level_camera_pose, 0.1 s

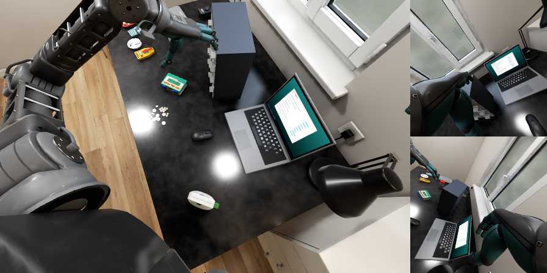R 355 249 117, -1 100 -1, 11 1 99, 44, tips 15 17 124, 21 76 125, 4 76 125, -13 77 121. L -44 397 404, 3 100 2, -91 3 -41, 96, tips 15 37 106, 21 -129 107, 4 -130 108, -13 -131 104. Base. Head 47 69. Camera 806, 0 93 36, 100 0 0
R589562279499600499511501599044t500500500i500500500m500500500r500500500 L489599351503600502409503459096t500500500i500500500m500500500r500500500 B500500500 E500500

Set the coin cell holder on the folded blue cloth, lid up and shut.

Ri500499500r500499500 L484606361502600503415503447096
